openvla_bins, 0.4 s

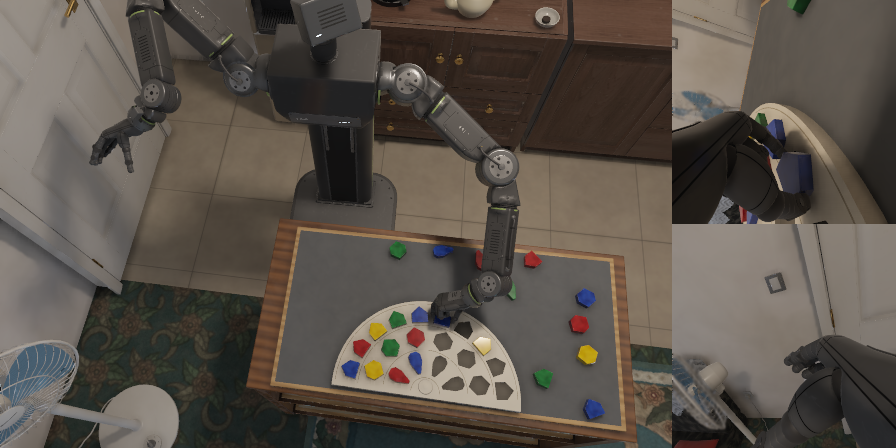R -525 -139 1300, -18 97 15, -95 -21 21, 81, tips 13 -10 103, 18 89 104, 3 90 105, -11 90 102, -24 88 86. L 298 260 1542, -10 79 61, 96 24 -17, 25, tips 13 -13 104, 13 -65 105, 5 -37 53, -9 -35 47, -18 -35 43. Base. Camera 1570, -5 -41 -91

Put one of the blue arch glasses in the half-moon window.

128 128 128 128 128 128 255 128 128 128 128 128 128 128 128 128 128 128 128 128 128 128 128 128 129 124 127 129 32 128 132 129 127 123 129 128 128 128 128 128 128 128 128 128 128 128 128
